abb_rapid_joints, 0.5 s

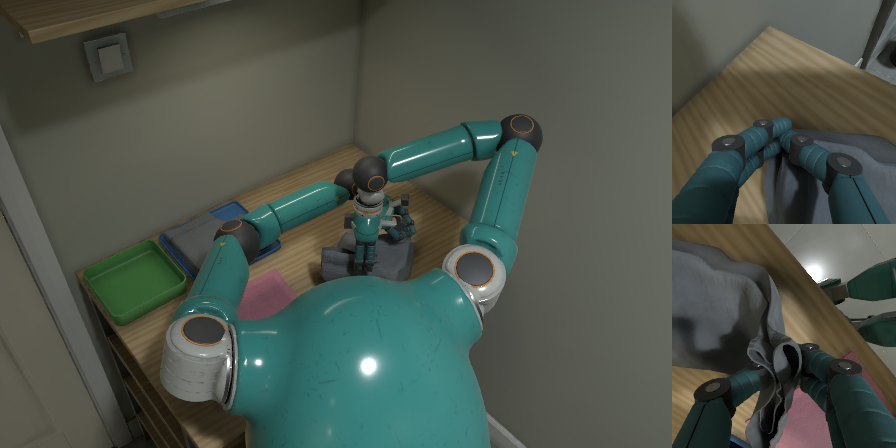R joints 130 75 -90 137 111 -76 -73, 332 -147 925, -8 2 -100, -93 36 8, 0, tips 0 -10 145, 12 4 147, -12 5 147. L joints 105 5 -65 61 -90 54 -142, 453 -324 863, -10 -68 -73, -86 43 -28, 0, tips 0 3 146, 12 -1 147, -12 -9 148. Torso joints 394. Base. Camera -436 239 1820, 68 -28 -67, -35 -94 4
T_ROB_R: MoveAbsJ [129.7,75.1,-90.3,136.8,110.6,-76.2,-73.4], vmax, fine, tool0;
T_ROB_R: g_MoveTo 0.0;
T_ROB_R: Set_thumb [0.0,-9.7,145.4];
T_ROB_R: Set_index [11.5,4.4,147.0];
T_ROB_R: Set_middle [-11.5,4.7,147.2];
T_ROB_L: MoveAbsJ [105.1,4.7,-64.7,61.2,-89.6,54.3,-142.2], vmax, fine, tool0;
T_ROB_L: g_MoveTo 0.0;
T_ROB_L: Set_thumb [0.0,2.8,145.8];
T_ROB_L: Set_index [11.5,-1.1,147.3];
T_ROB_L: Set_middle [-11.5,-8.9,148.1];
Set_torso [394.5];
Set_base [0.0,0.0,0.0];

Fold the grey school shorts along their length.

T_ROB_R: g_MoveTo 0.4;
T_ROB_R: Set_thumb [0.0,15.6,130.7];
T_ROB_R: Set_index [11.5,-15.6,136.0];
T_ROB_R: Set_middle [-11.5,-15.8,135.9];
T_ROB_L: MoveAbsJ [107.9,3.6,-63.3,59.1,-88.3,56.0,-142.0], vmax, fine, tool0;
T_ROB_L: g_MoveTo 0.5;
T_ROB_L: Set_thumb [0.0,-9.7,139.6];
T_ROB_L: Set_index [11.5,8.8,142.6];
T_ROB_L: Set_middle [-11.5,4.1,142.9];
